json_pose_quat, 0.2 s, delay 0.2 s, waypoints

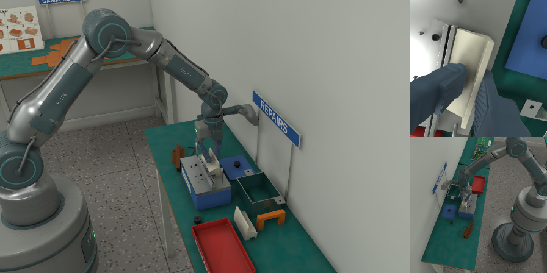R 587 196 118, 2 0 -100, 99 16 2, 15. Base. Camera 438 -901 898, 9 84 -53, 99 -13 -3
{"arm": {"position": [0.587, 0.196, 0.118], "rotation": [0.005, 0.646, 0.763, 0.006], "gripper": 0.015}, "base": [0.000, 0.000, 0.000]}

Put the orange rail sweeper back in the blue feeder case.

{"arm": {"position": [0.588, 0.196, 0.122], "rotation": [0.006, 0.643, 0.766, 0.003], "gripper": 0.016}}
